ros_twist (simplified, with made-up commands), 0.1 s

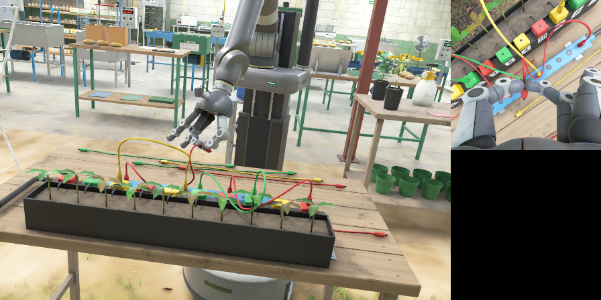R 674 58 185, 52 -4 -85, -32 -93 -15, 0, tips 0 -15 157, 30 115 165, 0 8 160, -30 113 167. Base. Camera 1640 534 572, -87 -36 -34, -41 91 9

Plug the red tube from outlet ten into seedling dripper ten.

twist: {linear: {x: 0.144, y: -0.096, z: 0.022}, angular: {x: -0.27, y: -0.66, z: 0.09}}
gripper: {position: 0.000}
thumb: {thumb_x: 0.000, thumb_y: 0.000, thumb_z: 0.000}
index: {index_x: 0.000, index_y: 0.000, index_z: 0.000}
middle: {middle_x: 0.000, middle_y: 0.000, middle_z: 0.000}
ring: {ring_x: 0.000, ring_y: 0.000, ring_z: 0.000}
cmd_vel: {linear: {x: 0.000, y: 0.000}, angular: {z: 0.00}}
